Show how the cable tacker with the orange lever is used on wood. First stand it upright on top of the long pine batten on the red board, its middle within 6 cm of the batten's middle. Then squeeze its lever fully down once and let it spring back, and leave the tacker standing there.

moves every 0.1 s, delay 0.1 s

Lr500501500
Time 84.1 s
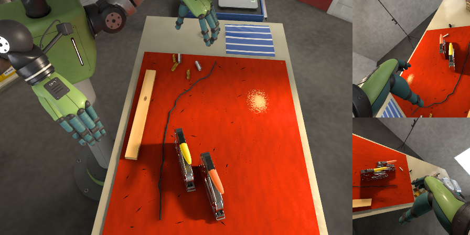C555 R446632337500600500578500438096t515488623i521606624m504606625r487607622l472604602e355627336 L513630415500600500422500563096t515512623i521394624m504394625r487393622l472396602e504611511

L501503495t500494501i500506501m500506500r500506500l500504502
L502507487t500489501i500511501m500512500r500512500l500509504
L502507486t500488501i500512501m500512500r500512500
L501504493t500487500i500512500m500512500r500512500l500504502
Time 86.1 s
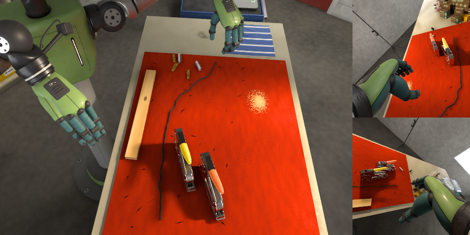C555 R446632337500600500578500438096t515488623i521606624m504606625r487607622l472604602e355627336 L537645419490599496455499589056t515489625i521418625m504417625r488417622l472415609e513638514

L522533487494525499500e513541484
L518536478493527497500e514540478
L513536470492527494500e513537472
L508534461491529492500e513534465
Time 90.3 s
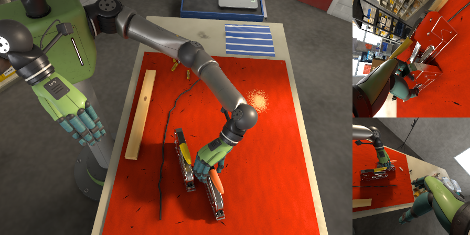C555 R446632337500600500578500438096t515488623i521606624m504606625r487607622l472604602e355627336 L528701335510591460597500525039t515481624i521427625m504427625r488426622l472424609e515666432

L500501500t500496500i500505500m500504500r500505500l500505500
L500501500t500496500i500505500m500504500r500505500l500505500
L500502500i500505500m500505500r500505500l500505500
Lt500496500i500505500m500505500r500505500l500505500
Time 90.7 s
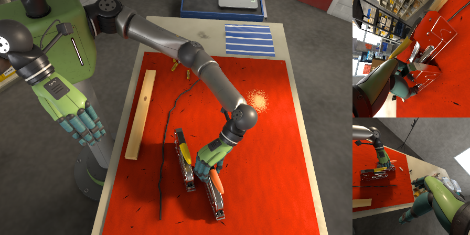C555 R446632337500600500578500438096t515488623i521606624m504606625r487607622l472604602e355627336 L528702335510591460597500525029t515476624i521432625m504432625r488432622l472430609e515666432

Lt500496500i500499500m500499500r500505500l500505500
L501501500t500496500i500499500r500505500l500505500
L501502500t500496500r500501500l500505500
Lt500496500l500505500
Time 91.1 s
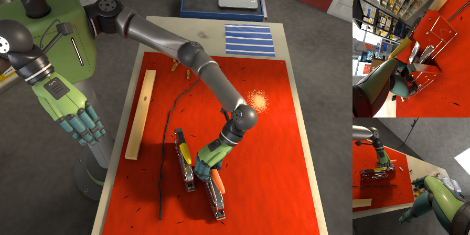C555 R446632337500600500578500438096t515488623i521606624m504606625r487607622l472604602e355627336 L528702335510591460597500525025t515472624i521432625m504432625r487435622l472436609e515666432

L500502500t501485496i500509498m500505499r500504499l500499500
L500502500t503470488i499517495m500510497r500506498l500498500
L501502500t505459478i499524491m500513495r501508497
L501501500m500511496r501508497
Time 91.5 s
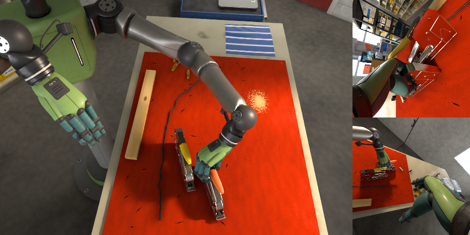C555 R446632337500600500578500438096t515488623i521606624m504606625r487607622l472604602e355627336 L528703335510591460597500525019t515468624i521434625m504434625r487434622l472436609e515666432

L500493500t506460478i499524490m501513495l500502500
L500483500
L500470499i500525490
L499459499t502461479i501527490r500504499
L499448500t499462479i501528489e501475496
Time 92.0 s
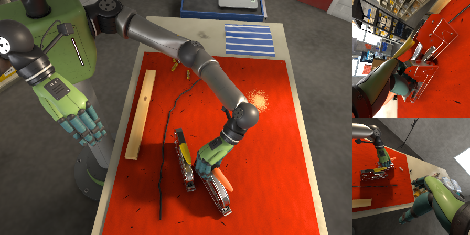C555 R446632337500600500578500438096t515488623i521606624m504606625r487607622l472604602e355627336 L528695335510591461597500525017t521466623i520432625m505435625r488439620l472438609e515662431

L500441500e499469494
L499440500t497462479i503529489e496468491
L498443501e494470491
L494444507500501500500e497473498
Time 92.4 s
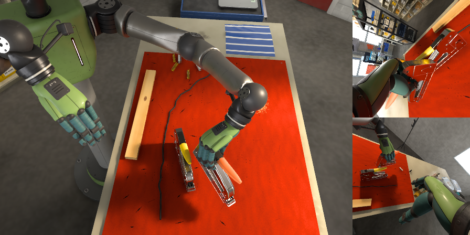C555 R446632337500600500578500438096t515488623i521606624m504606625r487607622l472604602e355627336 L528672335510591461597500525017t521466623i516433625m504436625r487440620l472438609e514649428

L488450516500503500500t496462479e503480508
L479465527499505500500e512495524
L472481537499506500500e519507538
L468492542500507500500t495462479i504529488r501501500e519513542
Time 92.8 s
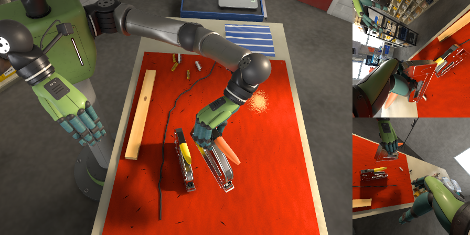C555 R446632337500600500578500438096t515488623i521606624m504606625r487607622l472604602e355627336 L521655344508591460598500520017t520466623i516433625m504436625r487439620l472438609e518646437

L467496543500508501500e515512539
L466497543500508501500e512511538
L467497543500508501500t497461479i496524490m500514494r500504499l500502499e509508536
L467497543500508501500t500459478i495519492m499513495l501504499e507506534
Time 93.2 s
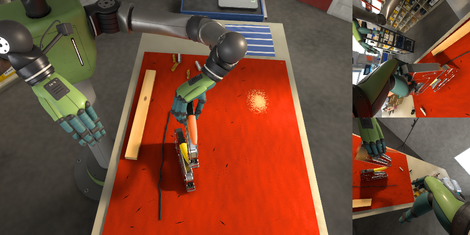C555 R446632337500600500578500438096t515488623i521606624m504606625r487607622l472604602e355627336 L506655362504591459600499509019t514469624i526437625m505434625r488436622l472436610e524651453

L466497543500508501500e505505534
L467499542500508501500t502460479i497522492m500513495e504504532
L467501541500507501500e502504532
L469508540500506501500e501505534
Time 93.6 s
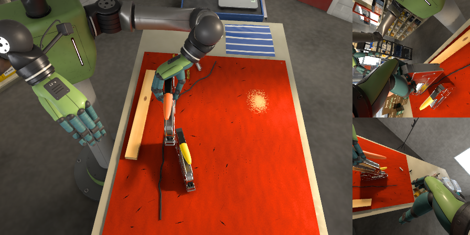C555 R446632337500600500578500438096t515488623i521606624m504606625r487607622l472604602e355627336 L492655381499591459600500497019t514468624i522435625m504434625r487437622l473438609e525653468

L469515539500505501500i498524490e500505537
L473523534500503501500e498505538
L476529529500502501500e496505537
L478534527e494504537
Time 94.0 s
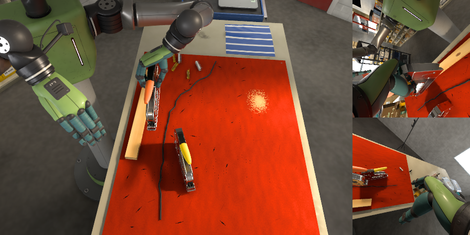C555 R446632337500600500578500438096t515488623i521606624m504606625r487607622l472604602e355627336 L479664397496591459600500491019t514468624i519435625m504434625r487437622l473438609e525655484

L479536526e493501537
L480535525500500500500
L481533523t503460479m501513494l499501500
L485526519
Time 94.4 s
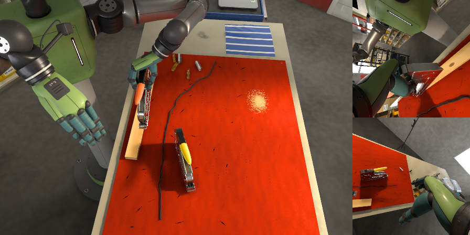C555 R446632337500600500578500438096t515488623i521606624m504606625r487607622l472604602e355627336 L470680407496591460600500490019t514468624i519435625m504434625r487438621l473438609e521655498

L489518514
L495508507
L498500503
L500497501l499500500
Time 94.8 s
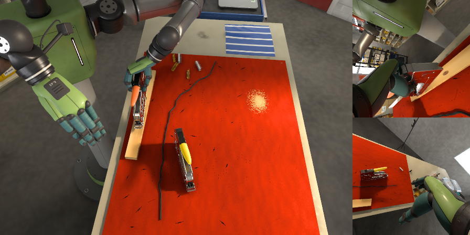C555 R446632337500600500578500438096t515488623i521606624m504606625r487607622l472604602e355627336 L466687412496591460600500490019t514468624i519435625m504434625r487438621l472438609e520654503

hold
L500498500499500500500
L500499501497500500500
L500501503495500501500
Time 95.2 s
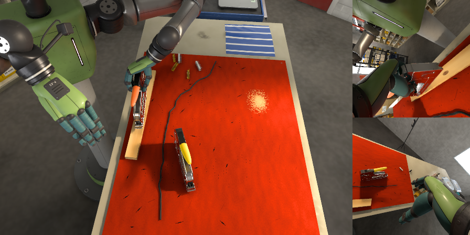C555 R446632337500600500578500438096t515488623i521606624m504606625r487607622l472604602e355627336 L466688412496591458600500490019t514468624i519435625m504434625r487438621l471438609e519654504

L500504506492501502500
L500507507488501502500
L500509507486501502500
L499510507486502502500
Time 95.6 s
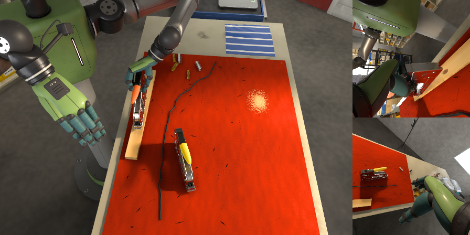C555 R446632337500600500578500438096t515488623i521606624m504606625r487607622l472604602e355627336 L466691414493583445599502489019t514468624i519435625m504434625r487438621l471438609e514649515

L500509506489502502500
L500508505492501501500
L500508503495500500500
L500507502498500500500
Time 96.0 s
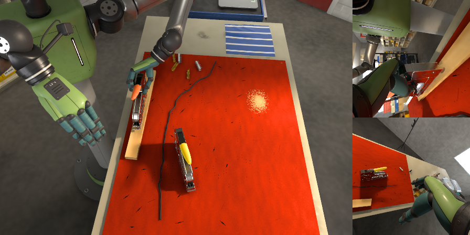C555 R446632337500600500578500438096t515488623i521606624m504606625r487607622l472604602e355627336 L466695415490575435599502488019t514468624i519435625m504434625r487438621l471438609e510646521

L500507501
L500506501
L499503501
hold
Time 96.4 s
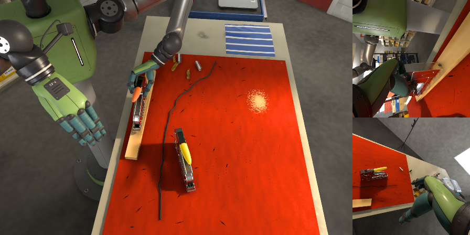C555 R446632337500600500578500438096t515488623i521606624m504606625r487607622l472604602e355627336 L466699415490575434599502487019t514468624i519435625m504434625r487438621l471438609e510646521

hold
Lt504460479i501525490r501502500l500501500
hold
L500499501
L500502501i498523490r500503500
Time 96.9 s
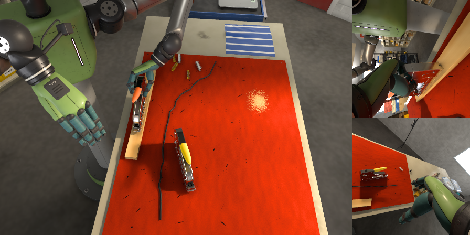C555 R446632337500600500578500438096t515488623i521606624m504606625r487607622l472604602e355627336 L466698415490575434599502487019t515468624i522435625m505434625r488438622l472438610e510646521

L500503501
hold
hold
L500503500t502468486i500518493m500510496l501500500
Lt500489497i500506499m500503499r500501500
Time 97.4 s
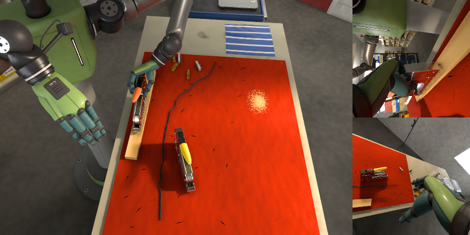C555 R446632337500600500578500438096t515488623i521606624m504606625r487607622l472604602e355627336 L466699415490574434599502488019t514469624i521435625m504435625r487438622l472438610e510645521

L500502500t500501500i500499500m500499500r500499500l500499500
Lt500501500r500498500l499498500
L499501500t500501500i500498500m500498500r500497500l499497500
Lt500501500i500498500m500497500r500496500l500497500
